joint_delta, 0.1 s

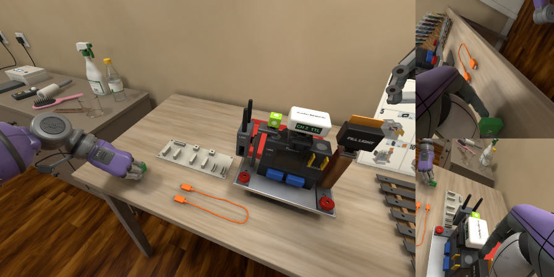R joints 148 82 -75 117 114 -87 3, 393 -279 329, 1 0 -100, 77 64 1, 22, tips 15 21 124, 15 72 125, 6 43 74, -10 40 66. L joints 98 63 -80 91 -56 59 64, 524 219 22, 44 -23 -87, 46 89 0, 14, tips 15 -27 124, 16 -67 126, 6 -44 74, -10 -40 66. Torso joints 370. Base. Head 0 40. Camera 189 0 439, 77 0 -64, 0 -100 0

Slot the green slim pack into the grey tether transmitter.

R500500500500500500500501t500500500i500500500m500500500r500500500 L501500500501500500501496t500496501i500506500m500500500r500500500 B500500500
